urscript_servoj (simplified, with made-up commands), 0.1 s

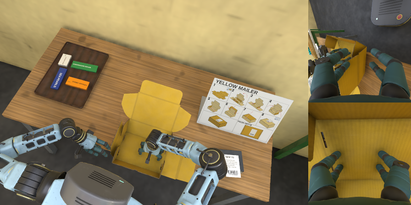R joints 89 23 -125 98 84 -56 -14, 415 -87 816, 0 0 -100, 0 100 0, 84, tips 19 -50 131, 19 50 131, -19 50 131, -19 -50 131. L joints -1 66 -23 133 85 -63 -49, 314 136 923, 0 -63 -78, -1 78 -63, 50, tips 18 33 132, 19 -33 131, -19 -32 131, -19 33 131. Torso joints 741. Base. Camera 20 -93 2085, 48 5 -88, 30 -95 10
right: servoj([1.5599, 0.4100, -2.1754, 1.7079, 1.4656, -0.9701, -0.2423])
right: rq_move(63)
right: set_thumb([0.019, -0.050, 0.131])
right: set_index([0.019, 0.050, 0.131])
right: set_middle([-0.019, 0.050, 0.131])
right: set_ring([-0.019, -0.050, 0.131])
left: servoj([-0.0147, 1.1600, -0.4031, 2.3272, 1.4879, -1.0936, -0.8467])
left: rq_move(141)
left: set_thumb([0.018, 0.033, 0.132])
left: set_index([0.019, -0.033, 0.131])
left: set_middle([-0.019, -0.032, 0.131])
left: set_ring([-0.019, 0.033, 0.131])
set_torso([0.741])
set_base([0.000, 0.000, 0.0000])

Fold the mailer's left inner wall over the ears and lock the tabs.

right: servoj([1.5467, 0.4030, -2.1819, 1.6952, 1.4553, -0.9597, -0.2387])
right: rq_move(66)
right: set_thumb([0.019, -0.048, 0.132])
right: set_middle([-0.019, 0.050, 0.132])
left: servoj([0.1866, 1.0110, -0.5490, 2.3686, 1.2866, -1.2848, -0.6354])
left: set_middle([-0.019, -0.034, 0.132])
set_base([0.000, 0.000, -0.0005])
